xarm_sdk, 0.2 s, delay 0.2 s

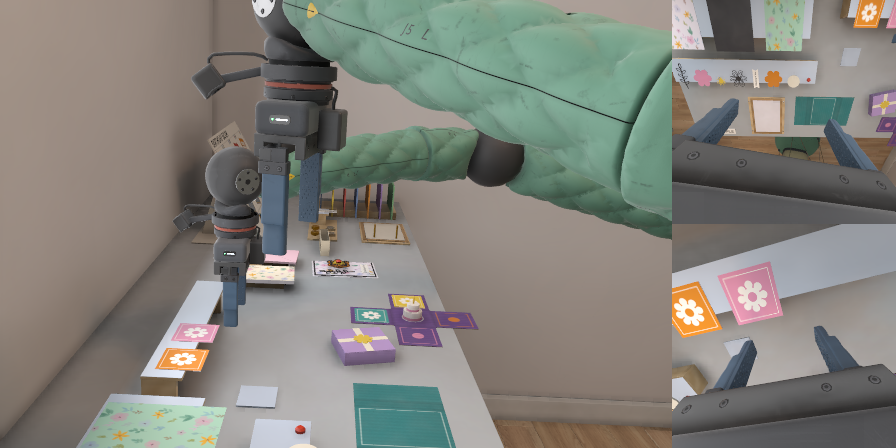R 985 58 94, -1 0 -100, 21 -98 0, 75. L 816 351 324, 0 0 -100, 0 -100 0, 110. Base. Camera 661 925 490, 19 -95 -27, -98 -21 6
right.set_servo_cartesian([984.6, 58.5, 94.3, -179.9, 0.5, 12.3])
right.set_gripper_position(576)
left.set_servo_cartesian([816.4, 351.0, 324.1, -180.0, 0.1, 0.0])
left.set_gripper_position(850)
base.move(0.0, 0.0, 0.0)

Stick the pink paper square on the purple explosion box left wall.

right.set_servo_cartesian([1007.8, 90.4, 94.2, -180.0, 0.0, 12.2])
left.set_servo_cartesian([816.4, 351.3, 323.9, -179.9, 0.1, 0.0])
